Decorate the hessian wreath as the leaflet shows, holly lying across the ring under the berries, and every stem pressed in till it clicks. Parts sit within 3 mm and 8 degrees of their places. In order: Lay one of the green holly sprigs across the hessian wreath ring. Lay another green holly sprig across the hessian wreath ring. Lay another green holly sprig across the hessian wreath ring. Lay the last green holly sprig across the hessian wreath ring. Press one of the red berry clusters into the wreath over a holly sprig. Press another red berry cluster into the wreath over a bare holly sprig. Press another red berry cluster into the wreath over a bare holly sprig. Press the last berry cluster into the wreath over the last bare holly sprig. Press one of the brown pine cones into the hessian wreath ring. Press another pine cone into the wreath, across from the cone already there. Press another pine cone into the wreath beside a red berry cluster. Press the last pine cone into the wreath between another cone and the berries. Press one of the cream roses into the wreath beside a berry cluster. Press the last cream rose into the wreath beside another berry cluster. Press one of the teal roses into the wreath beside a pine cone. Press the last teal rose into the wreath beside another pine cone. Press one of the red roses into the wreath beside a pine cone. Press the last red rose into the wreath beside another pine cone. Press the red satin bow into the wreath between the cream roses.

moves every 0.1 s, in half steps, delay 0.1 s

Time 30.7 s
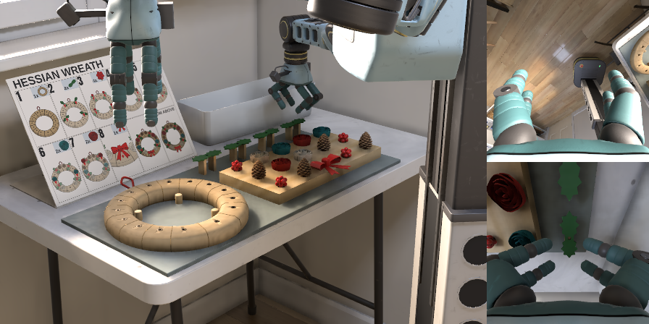C523 R532672750500600500428500569037t519474611i519526611m481526611r481474611e559603679 L467582493500600500495500600112t519566631i519434631m481434631r481566631e531539453

hold
R499510496
R495522497
R493534495
R493538497500500500500
R498538498
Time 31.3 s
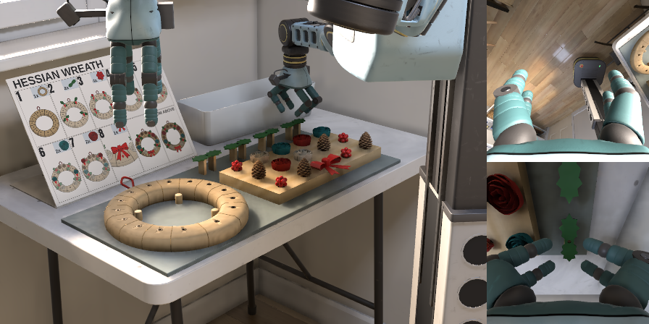C523 R532674749500600500428500569037t519474611i519526611m481526611r481474611e558603679 L467582493500600500495500600112t519566631i519434631m481434631r481566631e531539453

R500534498
R502526500
R502520500t500504498i500496498m500496498r500504498
R502512500t500510498i500490498m500490498r500510498
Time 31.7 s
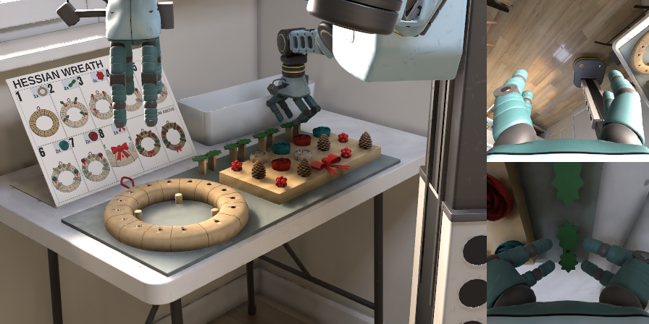C523 R531680749500600500428501569037t519474611i519526611m481526611r481474611e555602680 L467582493500600500495500600112t519566631i519434631m481434631r481566631e531539453

Rt500510499i500490499m500490499
R502502500t500511499i500489499m500489499r500511499
Rt500500499i500499498m500499498r500501498
Rt500500498i500498497m500499497r500502497
